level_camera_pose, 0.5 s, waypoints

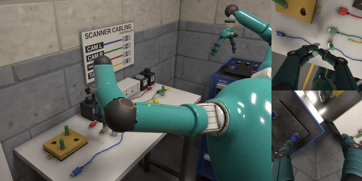R 534 368 1291, -1 100 0, -95 -1 -31, 126, tips 0 -75 146, 12 74 147, -12 74 147. L -131 509 777, -2 100 -7, 36 8 93, 5, tips 0 11 145, 12 -10 147, -12 -10 146. Base. Camera 634, 0 44 90, 100 0 0
R634592573499600500405499469126t500500500i500500500m500500500 L467627444498600493536508593005t500500500i500500500m500500500 B500500500

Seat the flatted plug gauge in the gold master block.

L451627442494600496588507547000t500491496i500508497m500507497
